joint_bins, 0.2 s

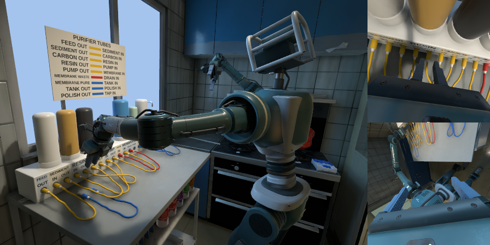R joints 104 25 -58 64 -48 107 -145, 451 -70 437, -32 65 -69, 35 -60 -72, 110. L joints 74 86 -81 85 75 -56 28, 483 601 88, 45 21 -87, 40 -92 -1, 22. Torso joints 459. Base. Camera -293 778 431, 74 -64 -22, -65 -76 4

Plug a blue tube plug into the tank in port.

128 128 128 129 128 128 129 255 128 147 132 140 157 121 82 52 128 128 128 128
